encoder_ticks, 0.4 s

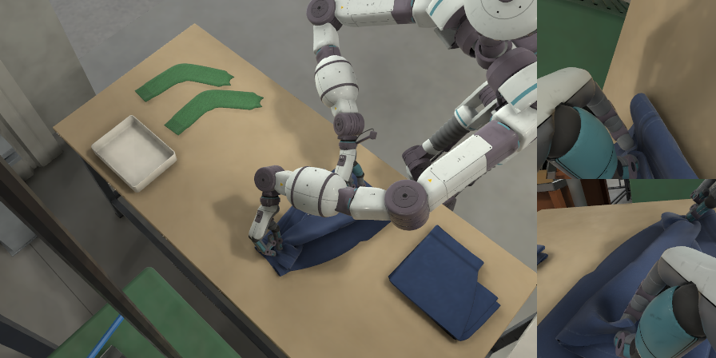R joints 86 44 -95 121 35 -31 83, 521 95 21, -28 58 -77, 90 44 0, 0, tips 23 47 150, 25 68 151, 9 54 89. L joints 103 16 -100 64 38 -98 65, 874 177 26, -27 58 -77, -90 -43 -1, 0, tips 21 -44 151, 24 -72 153, 9 -54 89. Torso joints 454. Base. Camera 1100 779 1677, -16 -46 -88, -93 37 -2
3032,2550,968,3428,2452,1695,2995,0,23,47,150,25,68,151,9,54,89,3217,2233,914,2777,2478,931,2792,0,21,-44,151,24,-72,153,9,-54,89,454,0,0,2048

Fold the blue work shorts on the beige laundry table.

3033,2548,968,3424,2455,1697,2993,0,25,73,140,30,43,140,9,54,83,3216,2233,914,2779,2477,930,2794,0,25,-73,139,30,-42,140,9,-54,82,453,0,0,2048
